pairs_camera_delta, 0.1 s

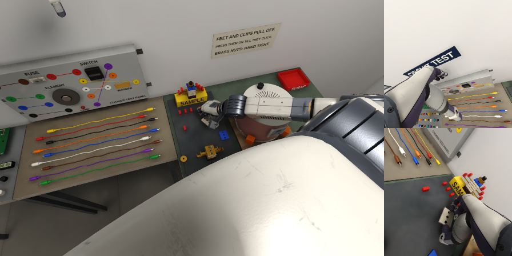R 71 -32 837, 0 50 87, -70 -62 35, 22, tips 16 21 107, 17 73 107, 7 43 64, -10 42 57, -22 40 52. L -292 -273 387, 0 50 87, 56 72 -41, 96, tips 15 12 123, 21 -106 124, 4 -106 125, -13 -107 122, -28 -104 102. Base. Head -34 60. Camera 1523, 0 -50 -87

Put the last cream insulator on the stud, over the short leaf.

R: position x=+1 y=+20 z=-44 rotation rx=+0.0 ry=+3.7 rz=+6.5 grip=-15 thumb thumb_x=+1 thumb_y=+15 thumb_z=-5 index index_x=+2 index_y=-14 index_z=-5 middle middle_x=+0 middle_y=+1 middle_z=-2 ring ring_x=+0 ring_y=+0 ring_z=+0 little little_x=+0 little_y=+0 little_z=+0 | L: position x=+0 y=+1 z=-1 | base forward=+0 left=+0 turn_left=+0.0 | head pan=-0.1 tilt=-0.1
